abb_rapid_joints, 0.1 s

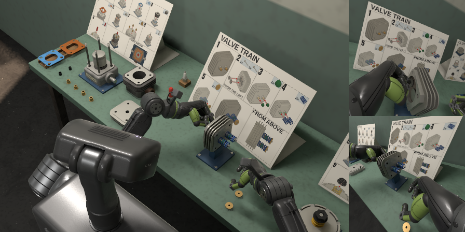R joints 54 43 -58 111 66 -53 57, 474 -34 79, -18 61 -77, 96 26 -2, 21, tips 17 22 106, 17 72 108, 7 44 74, -10 40 66, -21 39 59. L joints 30 16 -4 102 48 -73 45, 576 123 116, 13 -82 -56, -99 -16 1, 0, tips 21 -44 80, 17 -50 125, 6 -44 74, -10 -40 66, -22 -39 60. Torso joints 374. Base. Camera -231 -403 1127, 53 46 -71, 65 -76 0
T_ROB_R: MoveAbsJ [54.2,43.4,-57.7,111.4,66.3,-52.9,57.4], vmax, fine, tool0;
T_ROB_R: g_MoveTo 20.6;
T_ROB_R: Set_thumb [16.7,22.4,106.1];
T_ROB_R: Set_index [16.6,72.0,107.8];
T_ROB_R: Set_middle [6.6,43.9,73.7];
T_ROB_R: Set_ring [-10.0,40.5,65.7];
T_ROB_R: Set_little [-21.5,38.5,59.1];
T_ROB_L: MoveAbsJ [30.3,15.7,-3.9,102.2,47.8,-72.8,45.1], vmax, fine, tool0;
T_ROB_L: g_MoveTo 0.0;
T_ROB_L: Set_thumb [21.4,-43.9,80.3];
T_ROB_L: Set_index [16.9,-50.4,125.2];
T_ROB_L: Set_middle [6.1,-43.8,74.3];
T_ROB_L: Set_ring [-9.9,-40.0,66.4];
T_ROB_L: Set_little [-21.9,-38.8,59.9];
Set_torso [374.1];
Set_base [0.0,0.0,0.0];

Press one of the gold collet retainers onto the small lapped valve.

T_ROB_R: MoveAbsJ [56.3,43.5,-59.7,113.0,64.6,-55.4,52.2], vmax, fine, tool0;
T_ROB_R: g_MoveTo 20.4;
T_ROB_R: Set_thumb [16.6,22.2,106.0];
T_ROB_R: Set_index [16.7,72.1,107.1];
T_ROB_R: Set_middle [6.6,44.0,73.5];
T_ROB_R: Set_ring [-10.1,40.4,65.2];
T_ROB_R: Set_little [-20.7,38.7,58.3];
T_ROB_L: MoveAbsJ [30.3,15.6,-3.9,102.3,47.8,-72.8,45.2], vmax, fine, tool0;
T_ROB_L: Set_thumb [21.4,-44.0,80.4];
T_ROB_L: Set_index [16.6,-53.6,125.5];
T_ROB_L: Set_middle [6.1,-43.8,74.2];
T_ROB_L: Set_ring [-9.9,-40.2,66.5];
T_ROB_L: Set_little [-22.0,-38.6,60.3];
Set_base [0.0,0.1,0.0];
